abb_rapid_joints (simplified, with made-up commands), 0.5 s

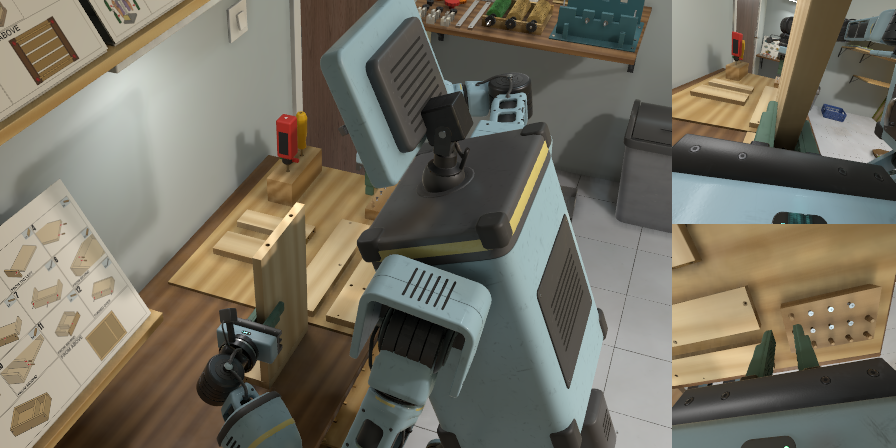R joints 110 86 -96 108 -93 81 -158, 397 -497 107, 0 1 -100, 0 -100 -1, 24. L joints 30 26 -15 116 -70 67 -65, 391 72 175, 0 -100 0, -100 0 0, 18. Torso joints 437. Base. Camera -205 1207 1281, 31 -75 -58, -92 -38 0
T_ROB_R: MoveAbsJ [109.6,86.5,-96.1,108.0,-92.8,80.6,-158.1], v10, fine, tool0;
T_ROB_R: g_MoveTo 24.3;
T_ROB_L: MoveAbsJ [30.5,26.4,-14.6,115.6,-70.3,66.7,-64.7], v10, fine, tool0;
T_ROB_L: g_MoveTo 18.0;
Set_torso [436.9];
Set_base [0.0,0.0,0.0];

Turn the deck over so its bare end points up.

T_ROB_R: MoveAbsJ [108.4,86.5,-96.6,106.2,-93.8,78.8,-159.3], v40, fine, tool0;
T_ROB_L: MoveAbsJ [29.9,26.0,-14.4,114.7,-69.5,67.1,-65.7], v10, fine, tool0;
T_ROB_L: g_MoveTo 0.0;
Set_base [0.0,0.1,0.0];
